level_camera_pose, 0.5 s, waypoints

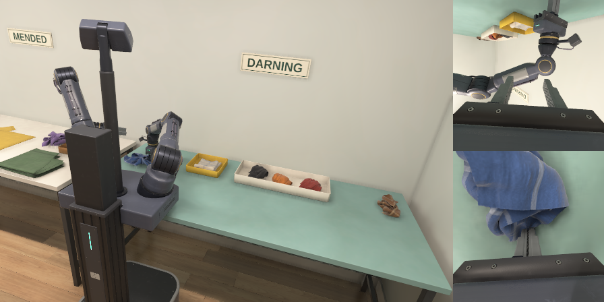R -420 847 1701, -1 100 0, 27 0 96, 1. L -557 604 1586, 93 18 33, -33 0 94, 55. Base. Camera 861, 3 40 92, 100 -8 0
R395712675499600500527500596001 L361651647593518533467500594055 B500500500

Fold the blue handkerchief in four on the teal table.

R395706675500600500527500596004
